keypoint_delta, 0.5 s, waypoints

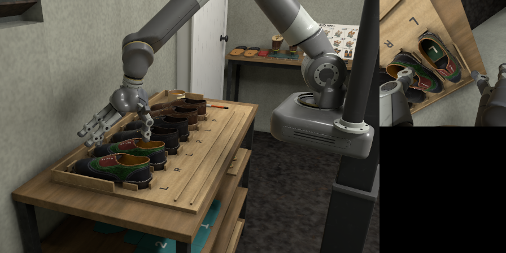R -197 474 1031, -20 98 2, -81 -15 -56, 137, tips 0 -80 177, 30 124 157, 0 81 179, -30 125 157. Base. Camera 641, 1 39 92, 100 -2 0

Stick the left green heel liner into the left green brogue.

R472505510512522403441466615t500487499i500500500m500510499r500499500 B500500500
